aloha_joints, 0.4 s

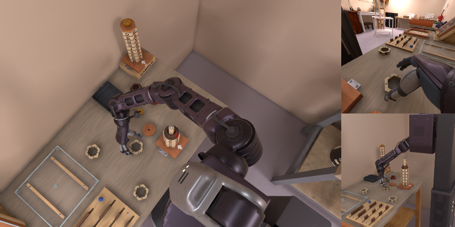R joints 54 18 -93 51 -58 74 110, 375 -39 48, -57 -8 -82, -15 99 0, 72, tips 12 -3 105, 20 81 106, 5 81 106, -8 33 55, -18 33 50. Torso joints 762. Base. Camera 126 27 1083, 20 -25 -95, -79 -61 0
[0.944, 0.321, -1.630, 0.885, -1.017, 1.294, 1.928, 0.89, 0.012, -0.003, 0.105, 0.020, 0.081, 0.106, 0.005, 0.081, 0.106, -0.008, 0.033, 0.055, -0.018, 0.033, 0.050, 0.762, 0.000, 0.000, 0.000]

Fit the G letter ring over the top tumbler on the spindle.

[0.926, 0.292, -1.627, 0.820, -1.018, 1.299, 1.892, 0.89, 0.012, -0.003, 0.105, 0.020, 0.082, 0.106, 0.005, 0.081, 0.106, -0.008, 0.034, 0.055, -0.018, 0.033, 0.050, 0.762, 0.000, 0.000, 0.000]
